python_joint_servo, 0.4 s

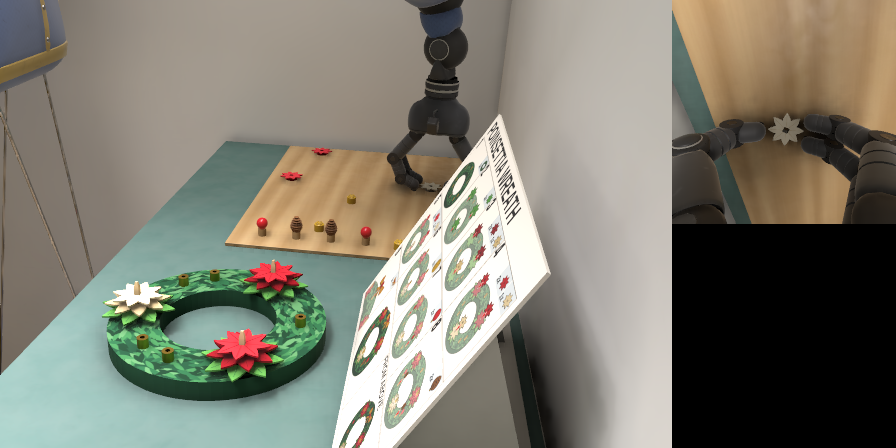R joints 93 1 -118 67 -65 13 -7, 872 110 8, -1 0 -100, -97 25 0, 43, tips 0 -33 158, 15 32 160, -15 32 160. Torso joints 761. Base. Camera 798 -1172 476, -7 92 -40, 99 10 3
arm.servo_j([1.620, 0.011, -2.066, 1.162, -1.135, 0.234, -0.131])
arm.gripper.move(0.043)
arm.move_thumb(0.000, -0.033, 0.158)
arm.move_index(0.015, 0.032, 0.160)
arm.move_middle(-0.015, 0.032, 0.160)
torso.move(0.761)
base.move(0.000, 0.000, 0.000)

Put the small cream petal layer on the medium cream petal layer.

arm.servo_j([1.626, 0.014, -2.062, 1.169, -1.139, 0.234, -0.128])
arm.move_thumb(0.000, -0.034, 0.159)
arm.move_index(0.015, 0.032, 0.161)
